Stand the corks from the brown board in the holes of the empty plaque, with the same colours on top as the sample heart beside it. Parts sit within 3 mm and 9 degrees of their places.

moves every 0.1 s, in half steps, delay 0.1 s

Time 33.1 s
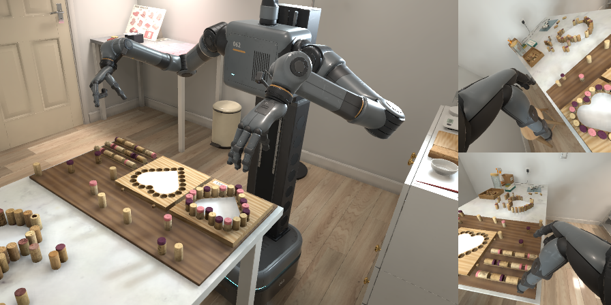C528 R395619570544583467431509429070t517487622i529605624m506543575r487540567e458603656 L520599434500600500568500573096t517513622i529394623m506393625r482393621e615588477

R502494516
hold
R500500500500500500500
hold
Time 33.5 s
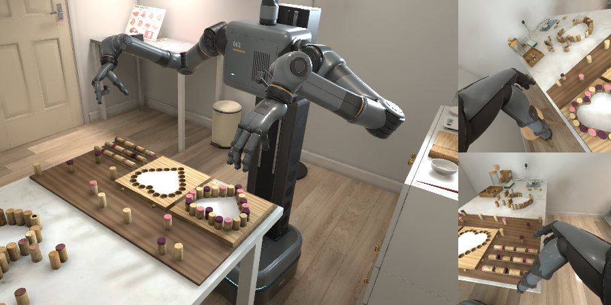C528 R395618572547582468430513429070t517487622i529605624m506543575r487540567e458602657 L520599434500600500568500573096t517513622i529394623m506393625r482393621e615588477

hold
R500504500t500505501i499490501 L500492500506506501500
R500510500t500510502i499485502 L502484498515516504500
R500518500t500510501i499485501 L501486494527528509500
R502524500t500512500i499487500 L501494492536540512500
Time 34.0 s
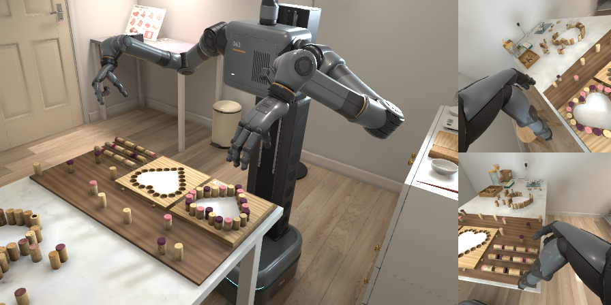C528 R395621572547582468430512429055t517496624i528591625m506543575r487540567e458603657 L520596434498599512576494564096t517513622i529394623m506393625r482393621e613589476

R502528498t500512500i499489500 L501500492542546515500
R500530498t500513500i499488500 L501502494542548515500
R498530500t500514500i499488500 L500506496538542514500
R498528500t500512500i499490500 L498508498532534512500
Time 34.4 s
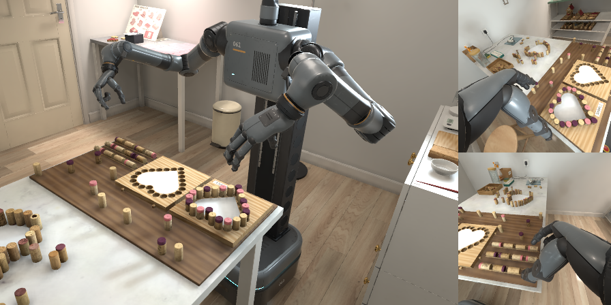C528 R395627572547582468430512429033t517510624i526577625m506543575r487540567e460605657 L520597434497591542594488532096t517513622i529394623m506393625r482393621e605591472

R500530502t500510500i500495500 L498510500519522508500
R502530502t500503500i500499500 L500512500508510503500
R502530500i500495499m500500499r500500499
R500530500i500499500m500501500r500500499
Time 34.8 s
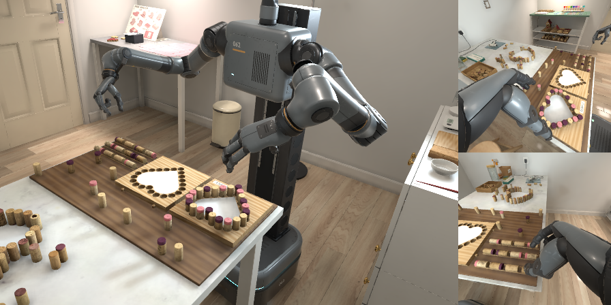C528 R395633572547582468430512429023t517518624i526571625m506543575r487540567e461607656 L520599434499586551597489521096t517513622i529394623m506393625r482393621e601592470

R500530500t500501500r500501500 L500500500
R500528500t500505500i500497500r500500499
R500530500t500502500i500501500r500500501
R500530500t500502500i500499500
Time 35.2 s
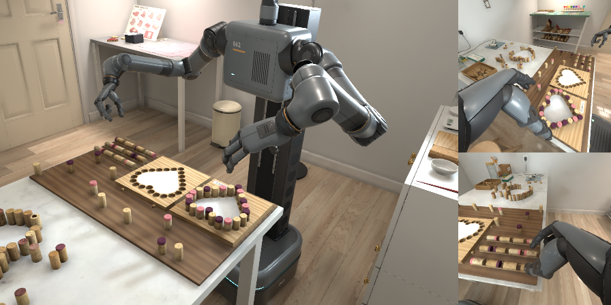C528 R395640572547582468430512429019t517521624i525568625m506544575r487540566e463608655 L520599434499586551597489521096t517513622i529394623m506393625r482393621e601592470

R500528500t500501500i500502500
R500530500
R500530500
R500530500
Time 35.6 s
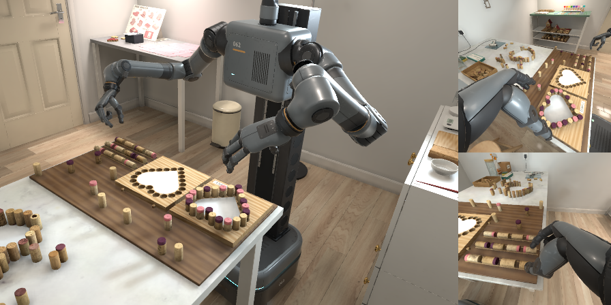C528 R395647572547582468430513429019t517521624i526570625m506544575r487540567e463610654 L520599434499586551597489521096t517513622i529394623m506393625r482393621e601592470

R500528500
R500528500
R500528500
R502526500
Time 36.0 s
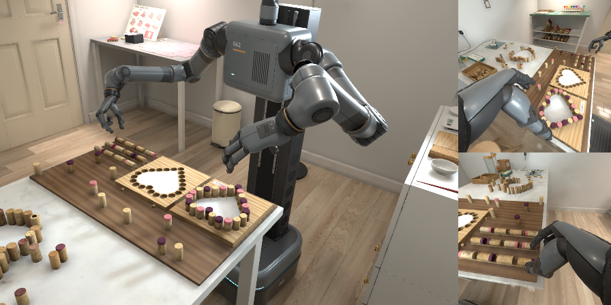C528 R395653572547582468430512429019t517521624i526570625m506544575r487540567e464611653 L520599434499586551597489521096t517513622i529394623m506393625r482393621e601592470

R502520500
R500512500
hold
R500502500
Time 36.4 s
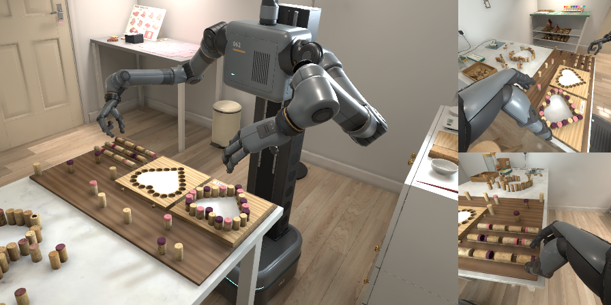C528 R395656572547582468430512429019t517521624i526570625m506544575r487540567e465612653 L520599434499586551597489521096t517513622i529394623m506393625r482393621e601592470

hold
hold
R500506502500498498500
R500514502t500503500i500498500
R500522502t500505500i500495500
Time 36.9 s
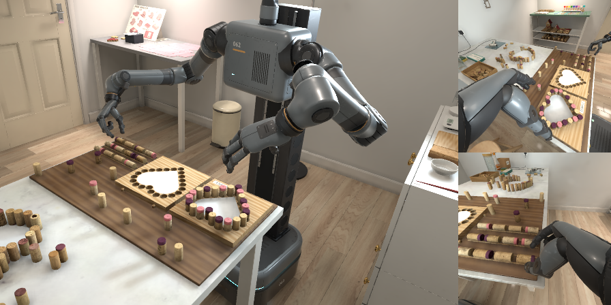C528 R395657572548582468431513429019t517521624i526570625m506544575r487540567e464612652 L520599434499586551597489521096t517513622i529394623m506393625r482393621e601592470

R500526500
R500522500502500500500t500504500i500495500
R500514500t500504500i500495500
Rt500504500i500495500
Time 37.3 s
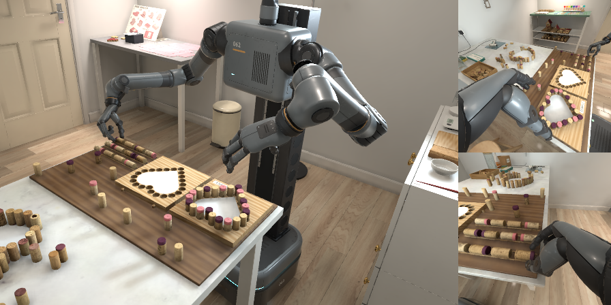C528 R395662573548582469431514429011t517527624i525565625m506544575r487540567e464613651 L520599434499586551597489521096t517513622i529394623m506393625r482393621e601592470

Rt500504500i500495500
Rt500501499i500498499
Rt500505498i499495498m500500499r500500498
R500498500t500509498i499491497m500500497r500500497
